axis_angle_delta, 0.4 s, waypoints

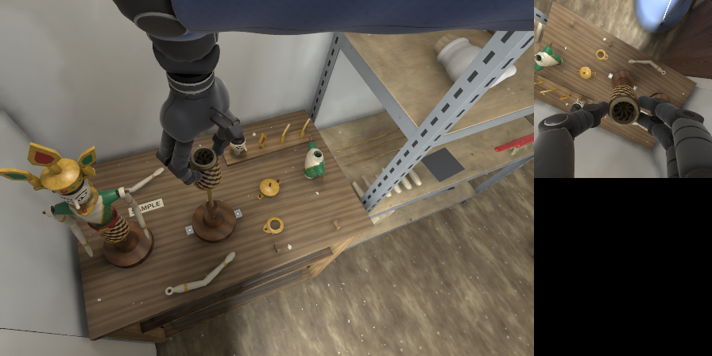R 845 37 320, 0 0 -100, -46 89 0, 44, tips 0 -34 176, 15 33 178, -15 32 178. Base. Camera 528 70 801, 44 -23 -87, -33 -94 9

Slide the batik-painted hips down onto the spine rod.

position: 0.0 0.0 -6.9; rotation: 0.50 -0.64 -0.59 0.1; gripper: 2.9; thumb: 0.0 1.0 -0.3; index: 0.0 -1.0 -0.2; middle: 0.0 -0.9 -0.3
base: 0.0 0.0 0.0
